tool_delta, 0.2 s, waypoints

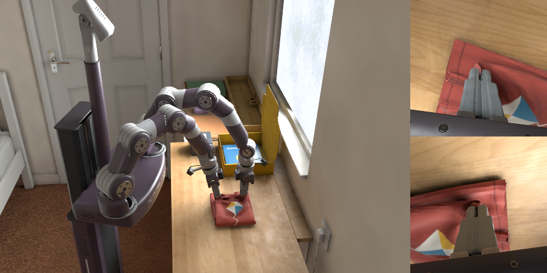R 53 1159 1455, 22 98 2, -7 0 100, 2. L 169 1158 1462, -2 100 0, 24 0 -97, 3. Base. Camera 1209, 0 51 86, 100 0 0

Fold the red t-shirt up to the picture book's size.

R502503508500500500502 L500497509500500500497
